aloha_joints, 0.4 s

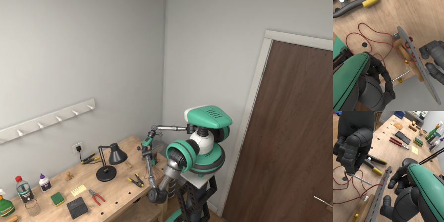R joints 55 11 -63 64 89 -68 -50, 459 82 146, -18 9 -98, 1 100 9, 6, tips 17 32 107, 18 63 108, 7 43 74, -10 40 66, -22 39 60. L joints 0 33 -19 121 52 -82 131, 368 74 151, 17 -91 -37, -3 -38 92, 0, tips 18 -39 107, 19 -51 109, 7 -45 63, -10 -43 56, -22 -42 51. Torso joints 455. Base. Camera -566 968 1406, 58 -62 -52, -72 -70 3
[0.003, 0.574, -0.338, 2.117, 0.915, -1.429, 2.288, 0.00, 0.018, -0.039, 0.107, 0.019, -0.051, 0.109, 0.007, -0.045, 0.063, -0.010, -0.043, 0.056, -0.022, -0.042, 0.051, 0.960, 0.196, -1.096, 1.117, 1.561, -1.191, -0.867, 0.06, 0.017, 0.032, 0.107, 0.018, 0.063, 0.108, 0.007, 0.043, 0.074, -0.010, 0.040, 0.066, -0.022, 0.039, 0.060, 0.455, 0.000, 0.000, 0.000]

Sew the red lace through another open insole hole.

[0.057, 0.550, -0.347, 2.050, 0.920, -1.418, 2.253, 0.00, 0.024, -0.057, 0.096, 0.024, -0.035, 0.096, 0.007, -0.045, 0.063, -0.011, -0.043, 0.057, -0.022, -0.042, 0.051, 0.959, 0.197, -1.096, 1.118, 1.561, -1.190, -0.867, 0.07, 0.017, 0.031, 0.106, 0.018, 0.062, 0.108, 0.007, 0.043, 0.074, -0.010, 0.040, 0.066, -0.022, 0.039, 0.059, 0.455, 0.000, 0.000, 0.000]
